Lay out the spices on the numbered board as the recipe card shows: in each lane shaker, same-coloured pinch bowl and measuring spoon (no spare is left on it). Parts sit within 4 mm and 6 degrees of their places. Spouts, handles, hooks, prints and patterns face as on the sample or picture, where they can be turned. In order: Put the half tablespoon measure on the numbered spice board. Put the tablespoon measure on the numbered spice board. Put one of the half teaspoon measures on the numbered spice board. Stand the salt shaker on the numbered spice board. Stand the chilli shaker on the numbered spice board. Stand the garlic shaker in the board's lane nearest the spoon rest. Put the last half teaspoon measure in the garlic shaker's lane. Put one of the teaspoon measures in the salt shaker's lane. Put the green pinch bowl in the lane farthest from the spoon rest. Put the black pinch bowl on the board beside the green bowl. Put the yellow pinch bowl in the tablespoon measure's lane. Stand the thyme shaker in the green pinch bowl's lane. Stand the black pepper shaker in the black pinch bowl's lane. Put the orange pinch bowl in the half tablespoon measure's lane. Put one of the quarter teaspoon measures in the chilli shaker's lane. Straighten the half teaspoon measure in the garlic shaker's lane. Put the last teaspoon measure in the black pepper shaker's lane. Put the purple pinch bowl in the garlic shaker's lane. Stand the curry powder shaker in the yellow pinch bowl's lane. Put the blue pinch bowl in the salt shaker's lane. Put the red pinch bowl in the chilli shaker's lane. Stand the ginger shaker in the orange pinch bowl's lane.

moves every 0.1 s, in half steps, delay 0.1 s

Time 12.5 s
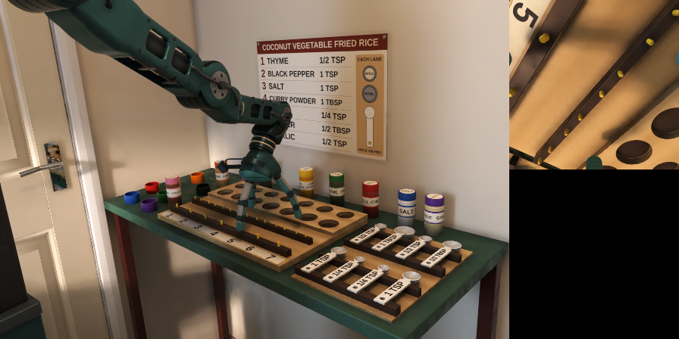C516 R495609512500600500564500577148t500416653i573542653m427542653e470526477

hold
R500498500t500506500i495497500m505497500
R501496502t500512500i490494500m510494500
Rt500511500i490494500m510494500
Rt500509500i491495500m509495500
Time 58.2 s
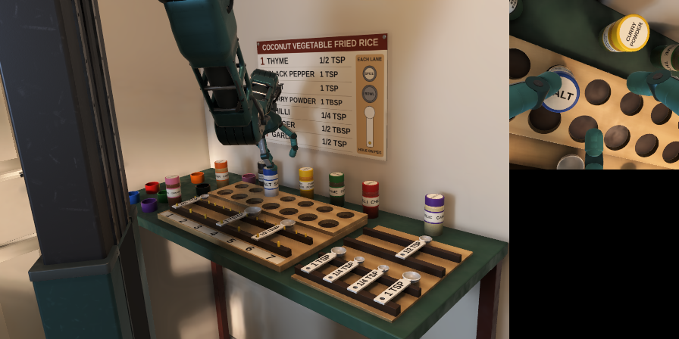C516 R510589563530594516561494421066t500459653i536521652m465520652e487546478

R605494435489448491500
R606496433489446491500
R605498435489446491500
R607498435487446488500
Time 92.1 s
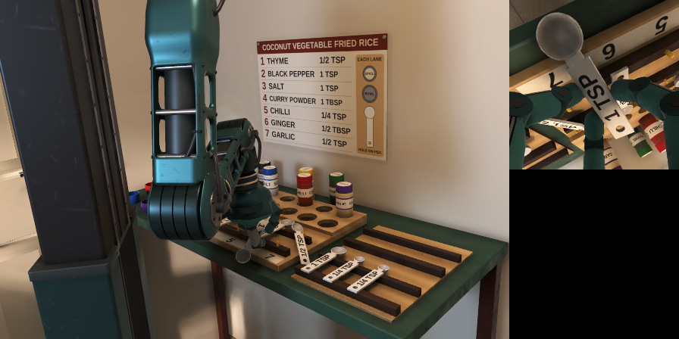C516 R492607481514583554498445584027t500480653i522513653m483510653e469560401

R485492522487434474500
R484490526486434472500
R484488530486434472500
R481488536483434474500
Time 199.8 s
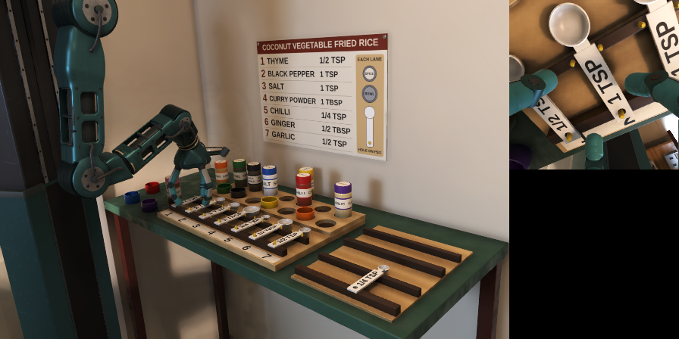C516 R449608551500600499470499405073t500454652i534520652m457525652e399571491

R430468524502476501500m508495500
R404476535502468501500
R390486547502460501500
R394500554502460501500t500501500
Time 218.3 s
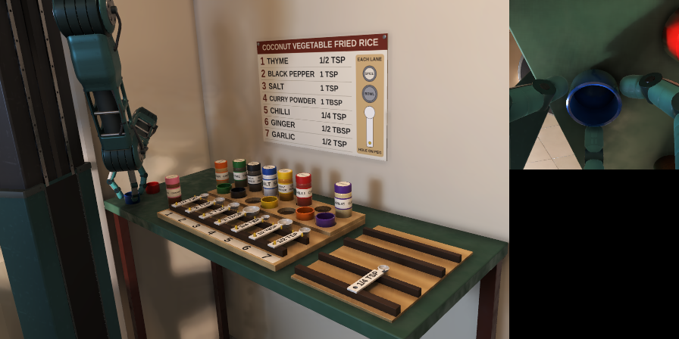C516 R392618594500600499600500495051t500466652i529517652m471517652e411568528

R500500500t500504500i496498500m504498500
Rt500504500i496498500m504498500
Rt500499500i501500500m501500500
Rt500504499i494496498m506497498
Rt500510497i487492495m512493495
Rt500514495i482489492m517490492
R500496500
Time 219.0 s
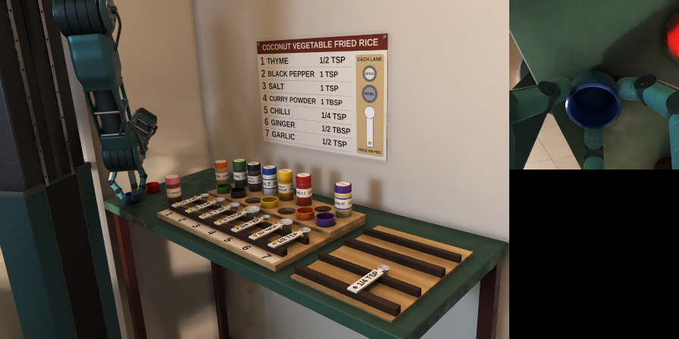C516 R392618594500600499600500495043t500470652i526515652m474515652e411569528

R503480497504498499500
R509462494510492497500
R523450486523480492500
R537444476535468485500
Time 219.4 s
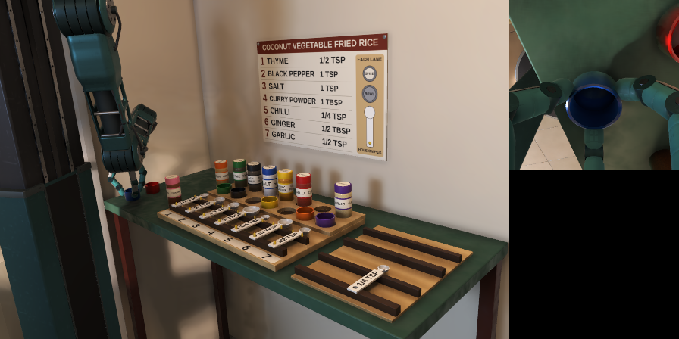C516 R393614594500600503600500497041t500471652i525514652m475514651e411569527

R548446469545460476500
R554452468550454470500
R556454467548454463500
R558456468545456457500
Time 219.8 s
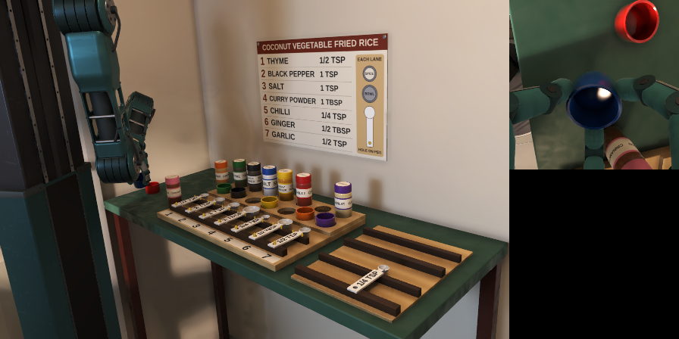C516 R403602589510593537595480523041t500471652i525514652m475514651e411572511

R560458470539454453500
R567462470532454448500
R571470469521458445500
R575482470511460446500
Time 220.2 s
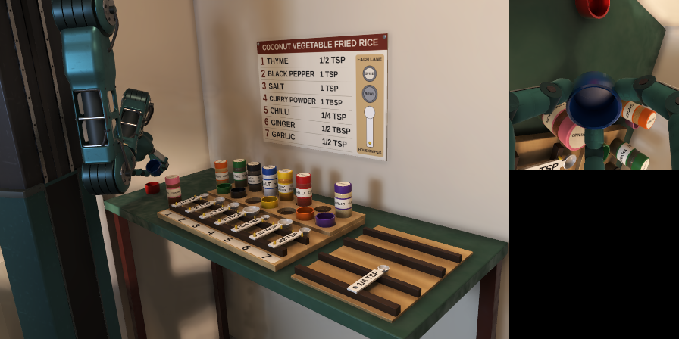C516 R417592583520571567570441541041t500471652i525514652m475514651e410572493

R577496472501462446500
R577508472490462447500
R577518472479460450500
R577528472471458452500
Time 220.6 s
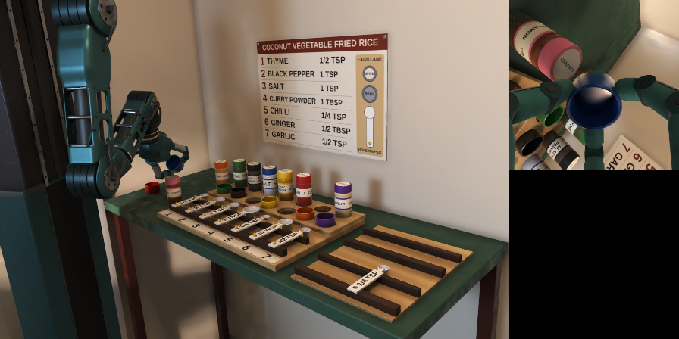C516 R434590576525560576527421554041t500471652i525514652m475514651e406571486

R576530474464458456500
R575530477458456459500
R574526481456454464500
R572520483451454471500
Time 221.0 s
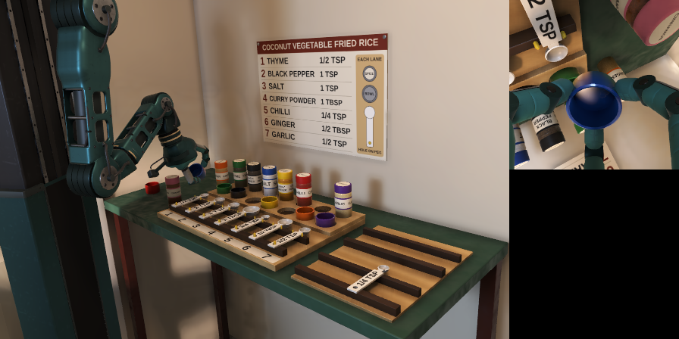C516 R450596569522571567481436574041t500471652i525514652m475514651e405572491

R570514484449452478500
R573510485448450482500
R575508487449448486500
R575508487449444493500
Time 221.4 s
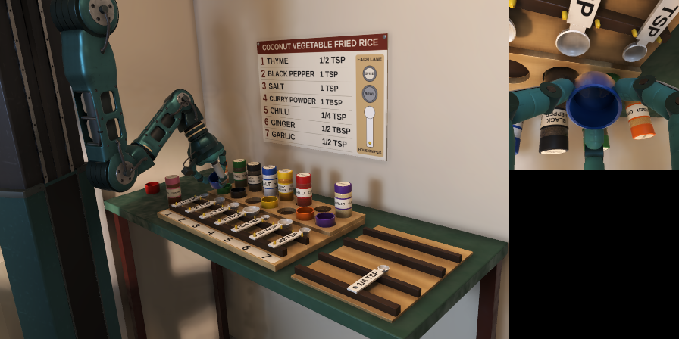C516 R465600565515589544444471577041t500471652i525514652m475514651e412573504

R577508484451440496500
R575510485456440499500
R565518487464448503500
R551526491472458505500
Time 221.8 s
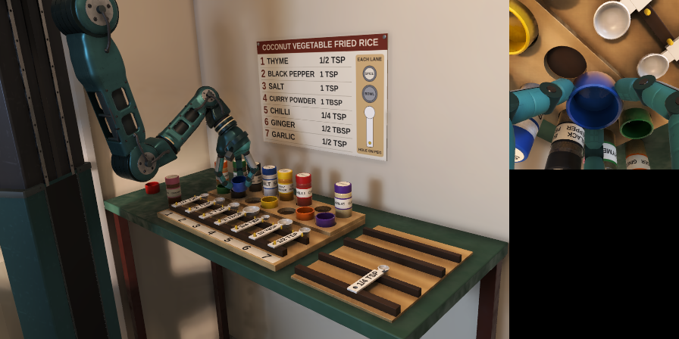C516 R481603560505599514414497551041t500471652i525514652m475514651e423571515

R531532494484474502500
R514532498494488500500
R504518499
R500506500
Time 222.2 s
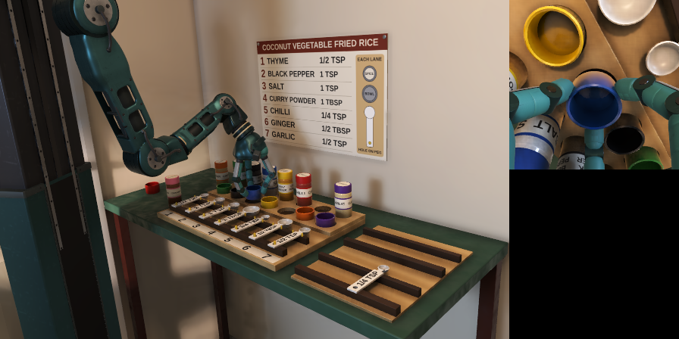C516 R489609558500600500405500532041t500471652i525514652m475514651e427569518

hold
hold
hold
R497500503
R494502508498498501500
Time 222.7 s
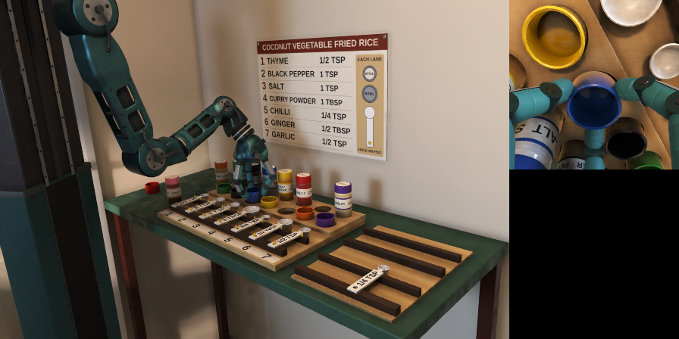C516 R489610558501600501405501531041t500471652i525514652m475514651e427569518

R496506507
R499508502
R500510500
R500512500
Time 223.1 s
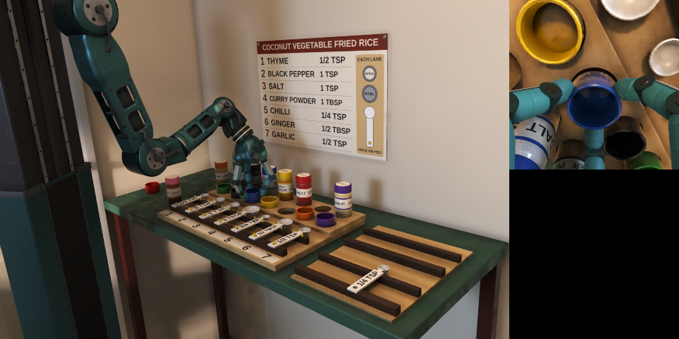C516 R488611560501600500405501531041t500471652i525514652m475514651e427569519

R500512500
R500508500
hold
Rm516492493
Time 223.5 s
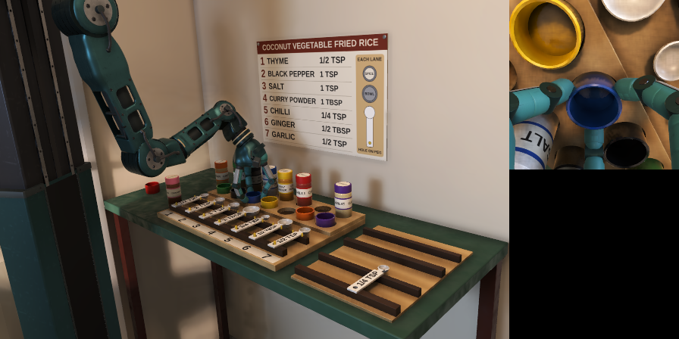C516 R488613560501600500405501531041t500471652i525514652m475514651e427570518

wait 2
Rt500507498i489494496m510495497
Rt500501500i498499500m502499500
Rt500499500i501500500m499500500
R498496501t500499500i501501500m499501500
R496482501500498500500t500498500i502501500m499501500
R489466505500494500500t500498500m498501500
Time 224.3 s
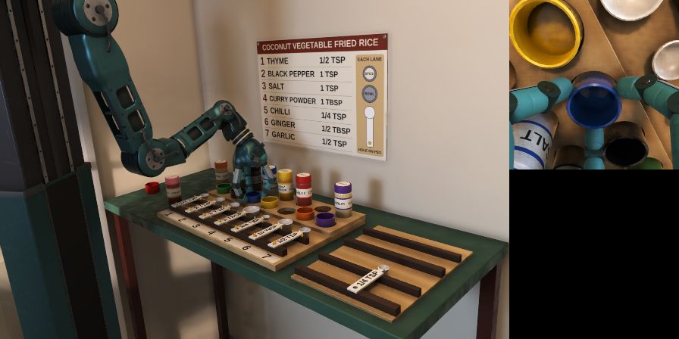C516 R488613560501600500405501531046t500469652i527516652m473516652e426570518

R471460516500486500500t500493500i507504500m494504500
R450462530500474500500t500493500
R426472548500460500500m495503500
R409482565500450500500
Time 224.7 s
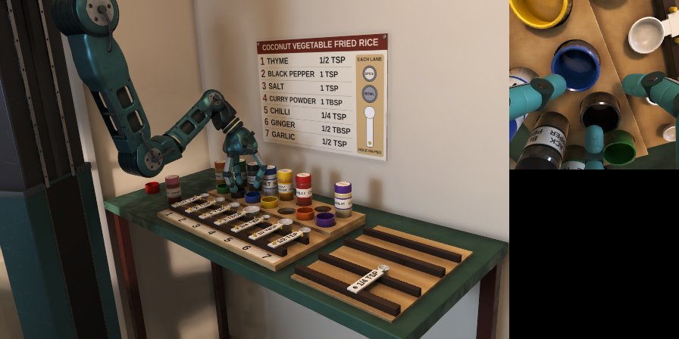C516 R480605564501600500401501516059t500462652i533519653m468519652e425570519

R400490576500444500500t500499500
R394496579499442502500
R393500580499442502500
R393500581501440502500
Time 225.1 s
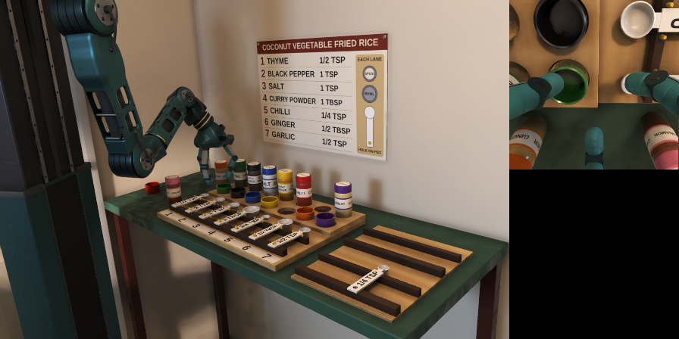C516 R458603581501600499403501474062t500461652i534520653m466520652e418570519

R391502582501440502500
R391502580501442504500
R390504576501442504500
R389508574501442502500
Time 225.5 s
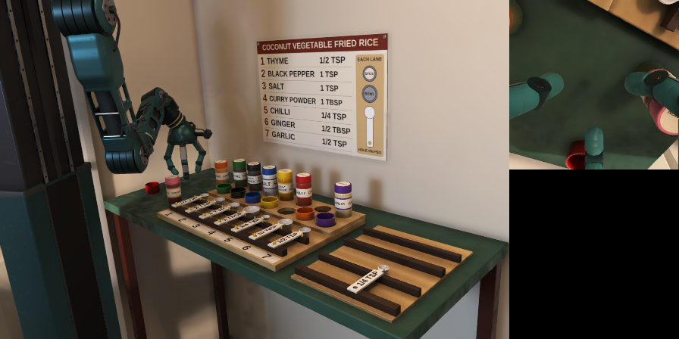C516 R434603598501600499424500435062t500461652i534520653m466520652e414569525

R391512572501444502500
R395514566501448504500
R411520554503458503500
R431528543502468501500
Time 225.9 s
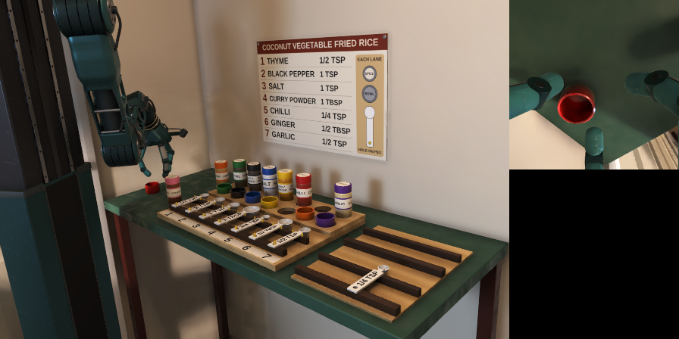C516 R411606613501600499456499410062t500461652i534520653m466520652e409567533

R457532526502478501500
R481528513502488501500
R495518503
R501506502
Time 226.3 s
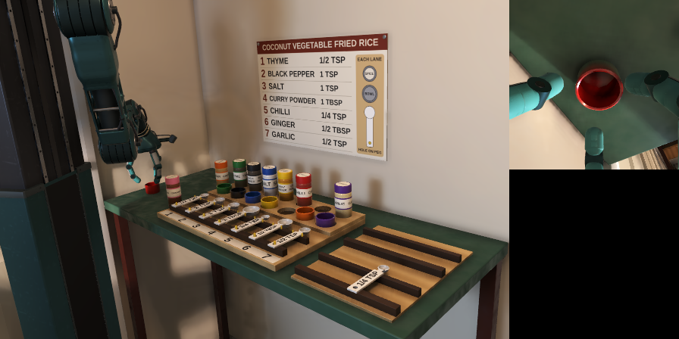C516 R402612617500600500469500405062t500461652i534520653m466520652e406565536

R500502500
hold
R502502499t500502500i497499500m502499500
R505510495t500505500i496497500m504498500
R506520490
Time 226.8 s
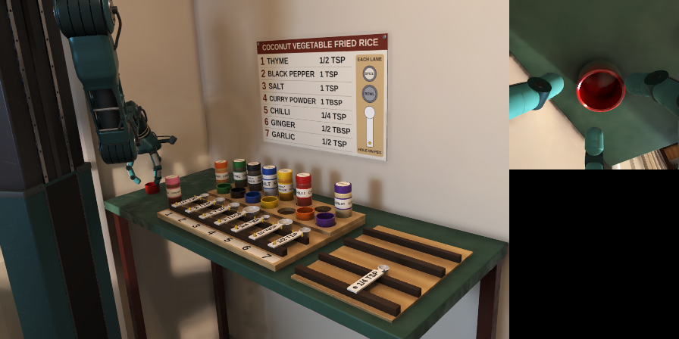C516 R402613618500600500469500405062t500461652i534520653m466519652e406565536

R504524493t500505500i496497500m504498500
R501522496t500505500i496497500m504498500
R499514498t500505500i496497500m504498500
Rt500505500i496497500m504498500
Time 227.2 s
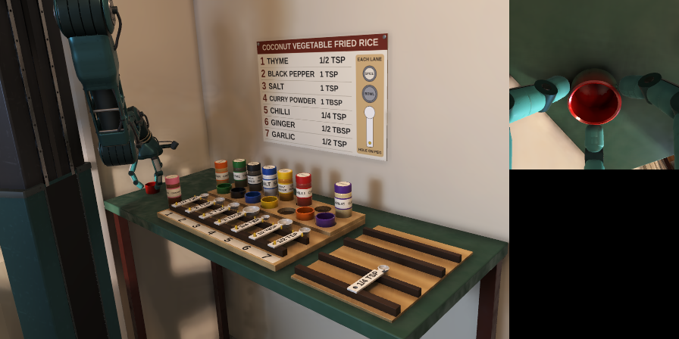C516 R403617616500600500469500405050t500468652i529517653m471517652e407566534

Rt500505500i499499500m504498500
Rt500499500m504498500
Rt500505498i493496497m506497498
Rt500510496i485492494m512493495
Rt500516494i480489491m517490492
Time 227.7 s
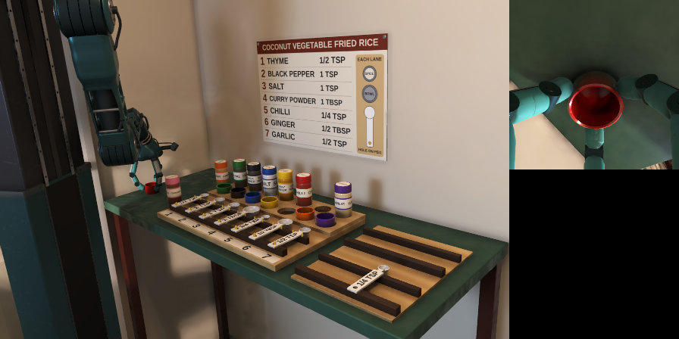C516 R403618616500600500469500405044t500470653i527516653m474515653e407566534

Ri482489492
hold
hold
R506484498500502500500
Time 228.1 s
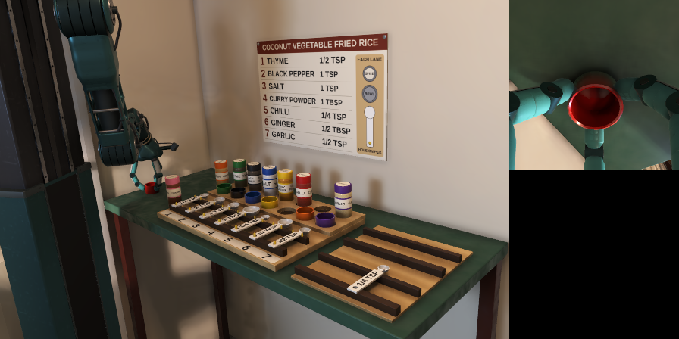C516 R403618616500600500469500405041t500471652i526515652m475514652e407566534

R513468493500506500500
R530464482498512501500
R552466468498518501500
R577468453498528501500
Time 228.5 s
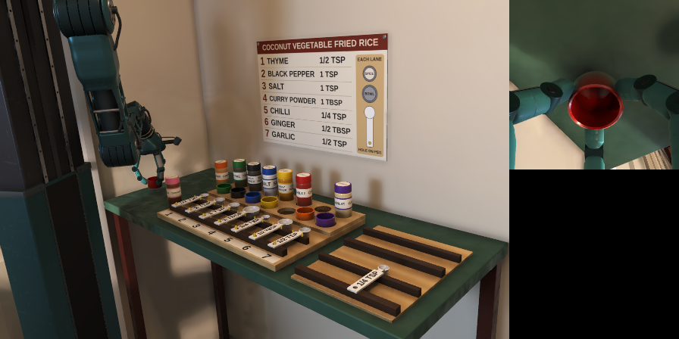C516 R408612613500600500463500407041t500471652i526515652m475514652e407567533

R592472441498534501500
R601476435498538499500
R602480430499540498500
R601486426499542498500
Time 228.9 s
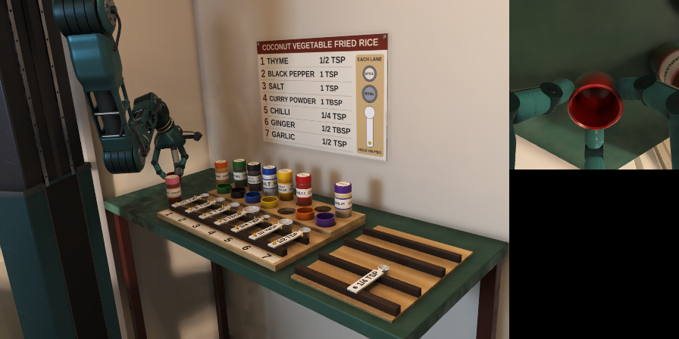C516 R428606600499600499440499420041t500471652i526515652m475514652e412569526

R598488423499542498500
R599490421499542498500
R597492419499542498500
R597494419498544499500
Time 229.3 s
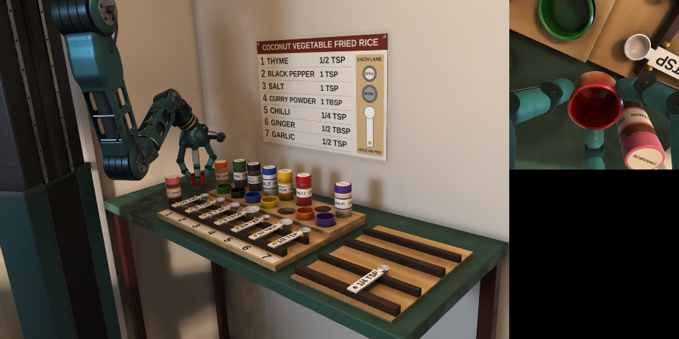C516 R450603583499600500418500443041t500471652i526515652m475514652e415571517

R599496421498544499500
R600498422499542498500
R599500421499542498500i483489493
R599498421499542498500i483489493
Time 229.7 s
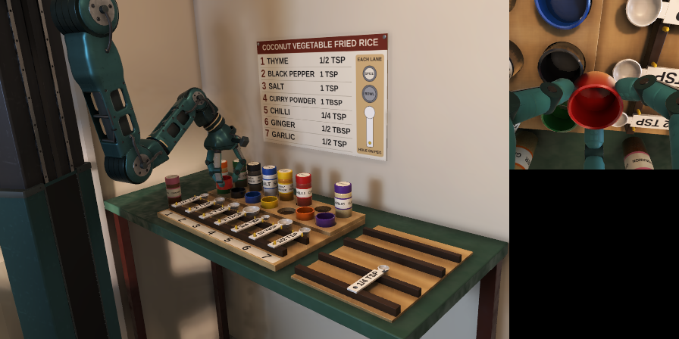C516 R471602566499600500404499472041t500471652i526515652m475514652e418572512

R600496422499542498500i483489493
R600496422498542499500i483488493
R600498422497542497500i483488493
R592502431499538496500i483488493
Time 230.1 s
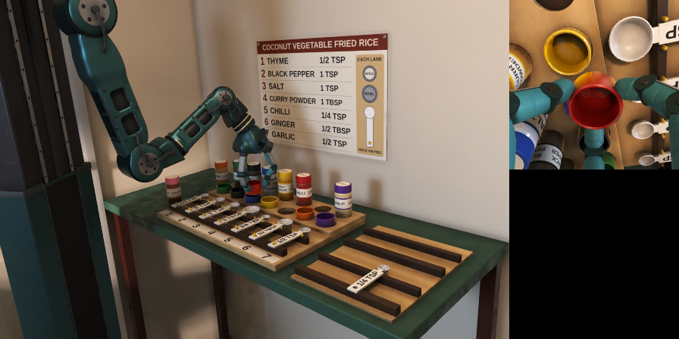C516 R492602548499600500400499504041t500471652i526515652m475514652e425571513

R580508440499534498500i483488492
R563518455499528498500i483488492
R545528468499520498500i483488492
R527532483498512499500i483488492
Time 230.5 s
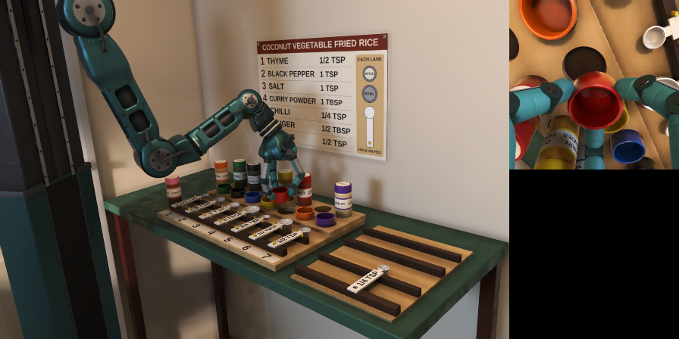C516 R508605536500600500404500527041t500471652i525515652m475514652e434569514

R513530493498506499500i483488492
R504518499i483488492
Ri483488492
Ri483488492
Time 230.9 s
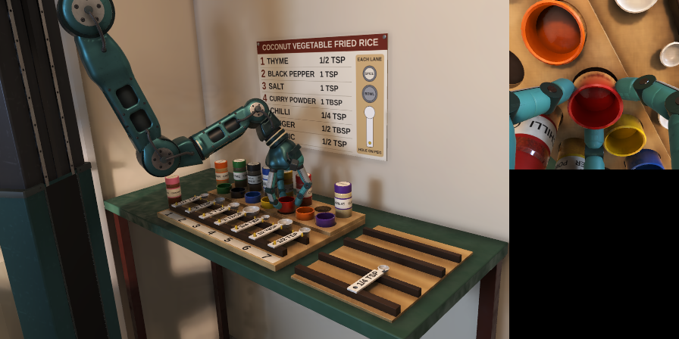C516 R511610535500600499405500531041t500471652i525515652m475514652e436568513

Ri483488492
Ri483488492
R500500500i483488492
R499502498i483488492
R499506498i483488492
R499510498i484488492
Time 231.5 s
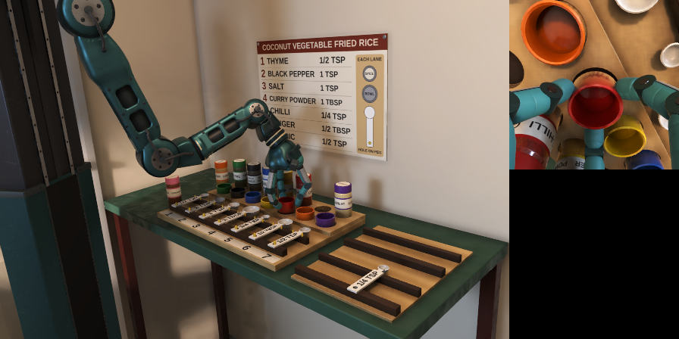C516 R511610535500600499405501531041t500471652i525515652m475514652e435568513

R500512500i484488492
R500512500i484488492
R500510500i484488492
R500506500i484487492
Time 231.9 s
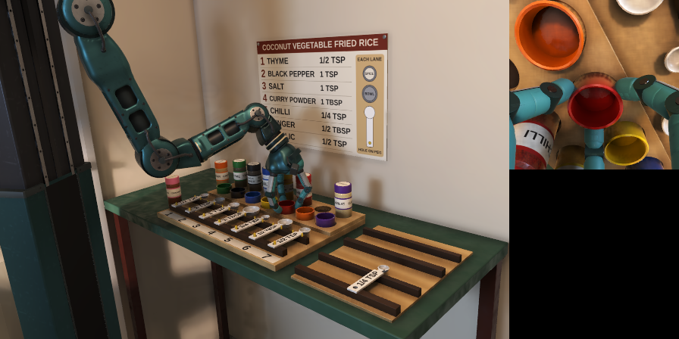C516 R511613534500600499405501531041t500471652i525515652m475514652e435568513

Ri484487492
R500500500i484487493m516490493
Ri484487493m516490493
Rt500514495i485488493m515491493
Rt500507498i492494497m507495497
Rt500499500i499500500m500500501
Ri501500500m499500500
Rt500498500i501501500m499501500
R498490501t500498500i502501500m498501500
R494474502500498500500t500497500i503501500m497502500
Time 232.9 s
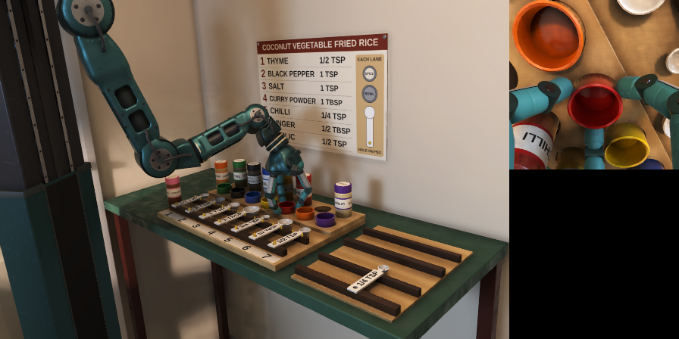C516 R511613535500600499405501531045t500469652i527516653m474515652e435568513

R485458512502494499500t500495500i504502500m496503500
R471450524502488499500
R454446545500480500500
R438448566499474498500m498501500
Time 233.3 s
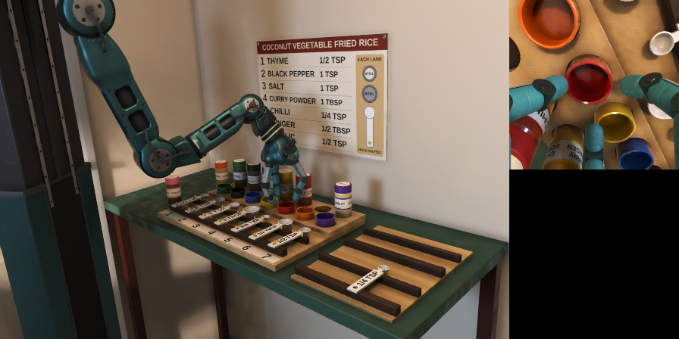C516 R507605537501600500404501526054t500464652i531518653m470517652e434569513

R430452582499470498500
R430456590500468500500
R434464598500468500500
R436472603499466502500
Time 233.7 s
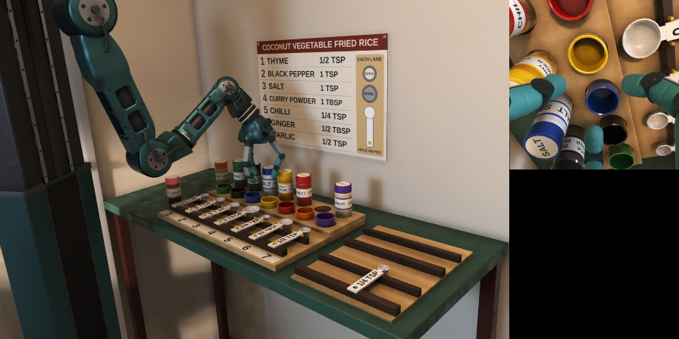C516 R493594554503600500400503505057t500463652i531518653m468518652e429569518

R439480609499466502500
R444488612501466502500
R445494614501466504500
R447496613501466504500
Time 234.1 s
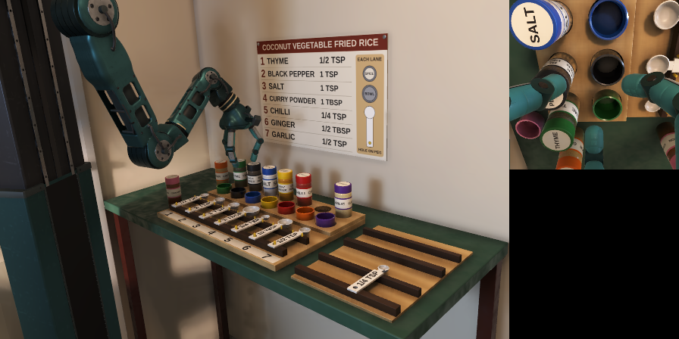C516 R479590577502600499402502479057t500463652i531518653m468518652e429567528

R448500611501466502500
R451506606501466502500
R458512592502472501500
R467518573502478501500
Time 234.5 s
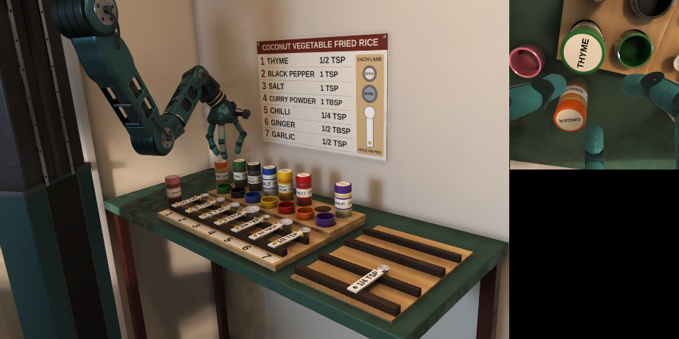C516 R468590602501600499411500455057t500463652i531518653m468518652e428562540

R478524549502484501500
R488528526502492501500
R496520509
hold
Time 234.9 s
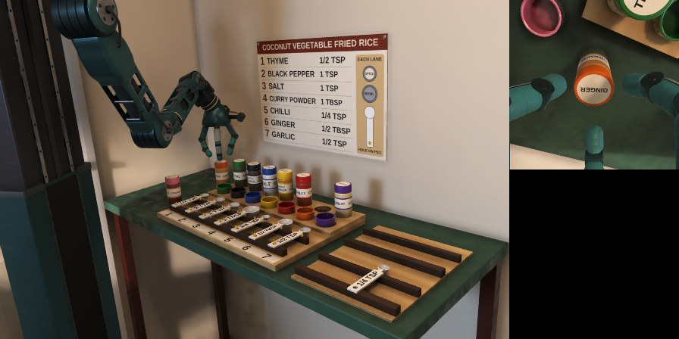C516 R462595613500600499417500444057t500463652i531518653m468518652e427559545

R500502500
R500500500500498500500
hold
Rt500501500i499499500
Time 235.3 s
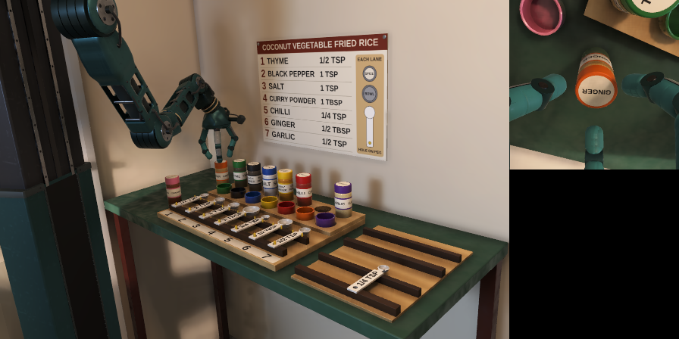C516 R462596614500600500417500444057t500463652i531518653m468518652e426559545

R501508498t500505500i495497500m504498500
R504520493
R504528493t500505500i495497500m504498500
R501528498t500505500i495497500m504498500
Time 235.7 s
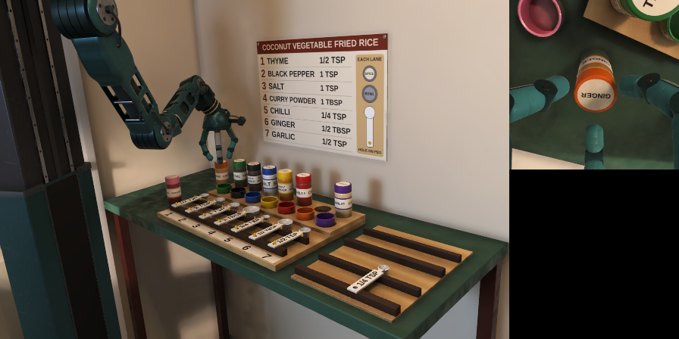C516 R463598613500600500417499444050t500467652i528516653m470517652e426560544

R499520498t500505500i495497500m504498500
Rt500505500i495497500m504498500
Rt500502500i495497500m504498500
Rt500499500i500500499m504498500
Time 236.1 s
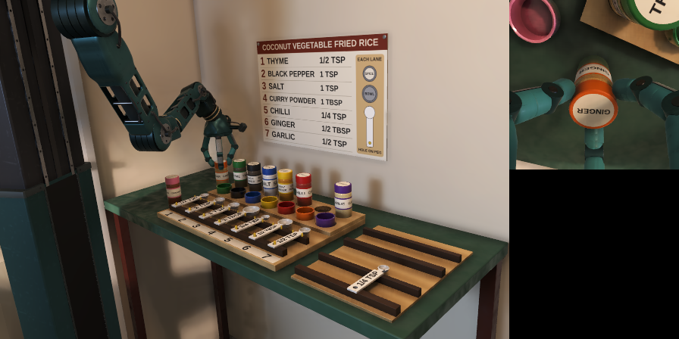C516 R463602613500600500417500444040t500472653i523513653m474515652e426561543

Rt500504498i494497497m504498498
Rt500511496i488493494m510494495
Rt500512496i485491494m512493495
Ri486492494
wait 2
R501482496500502500500
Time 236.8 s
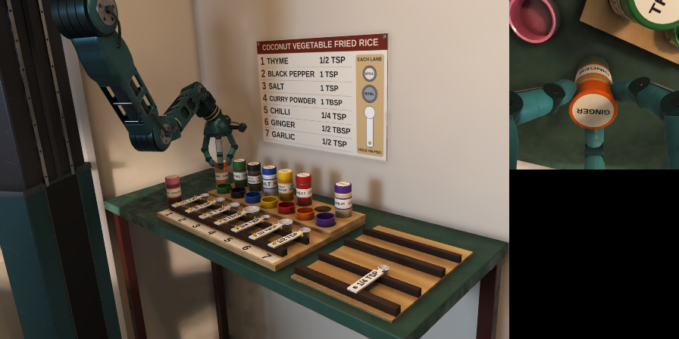C516 R463602613500600500417500444036t500474652i522513652m476514652e426561543

R501466487500506500500
R503454470499516502500
R505452449497524503500t500511496i486491494m512493495
R511452429497534503500t500513495i485490493m514492494
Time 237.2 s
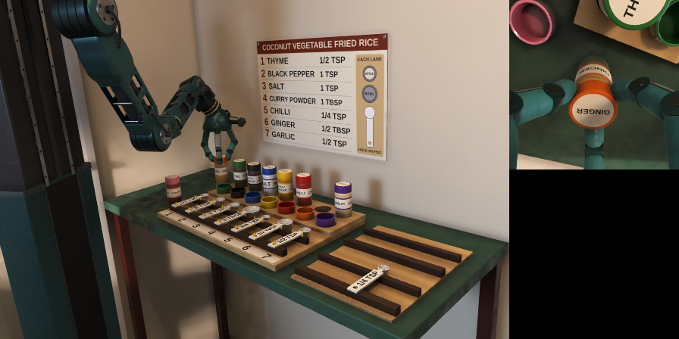C516 R463596609499600499414499449036t500474652i522513652m476514652e426561542

R515458415495540505500t500514495i483489492m516491493
R523470413495542503500t500515494i482489491m516490492
R532480417494542502500i482489491m516490492
R546488416494544500500i482489491m516490492
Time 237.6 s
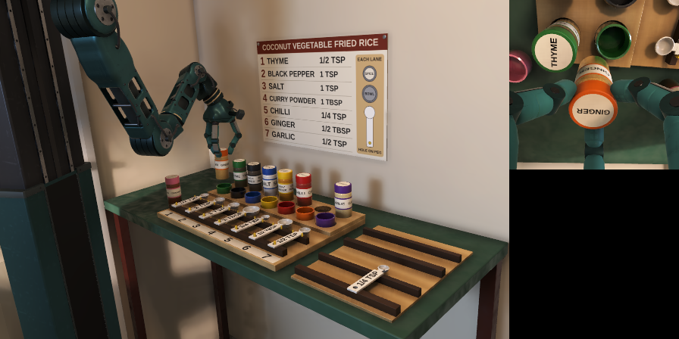C516 R466587593496600498403496474036t500474652i522513652m477514652e428563538

R559494410495548497500
R570498405495554497500
R578498403495556497500
R581498405495556495500
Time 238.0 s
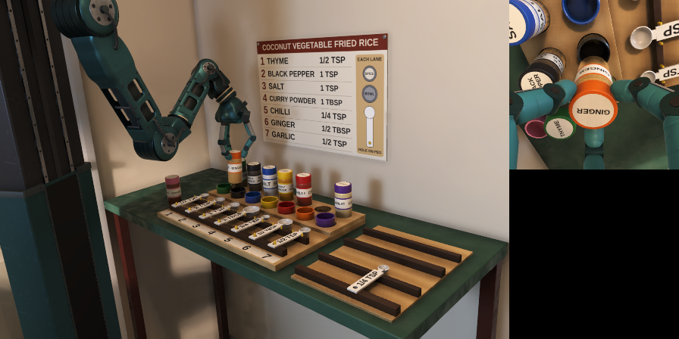C516 R479586573496600497401496511036t500474652i522513652m477513652e432564532

R583500406495556495500
R584502408494556493500
R584502410494556493500i483488491
R584502416495554495500i483488491
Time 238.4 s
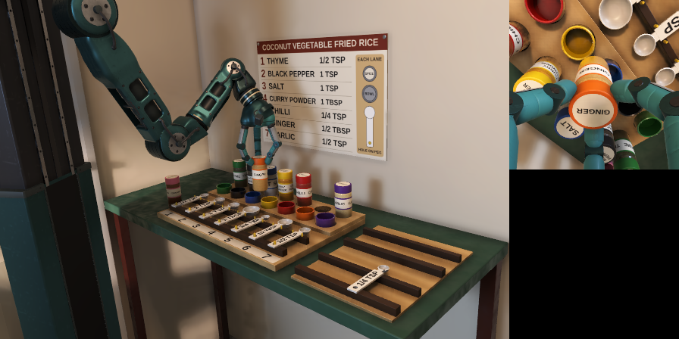C516 R497586552497600495414500551036t500474652i522513652m477513652e441563528

R581502423495552495500i483488491
R577500439497548495500i483488491
R572502459500544494500i483488491
R571504478503540495500i483488491
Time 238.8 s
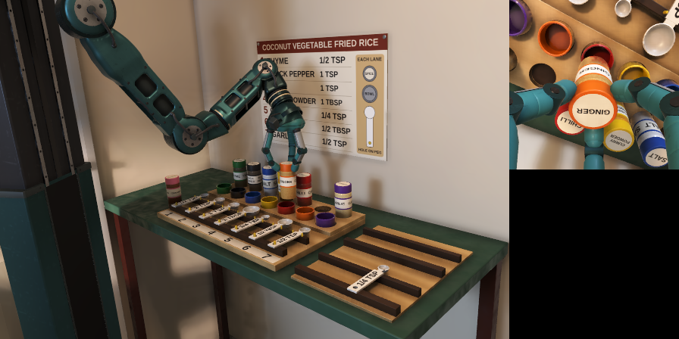C516 R514587536498600493441504580036t500474652i522513652m477513652e453558525

R570510490505538495500i483488491
R562518499507532496500i483488491m516490492
R549524504507526496500i483488491
R530528505505516497500i483488491
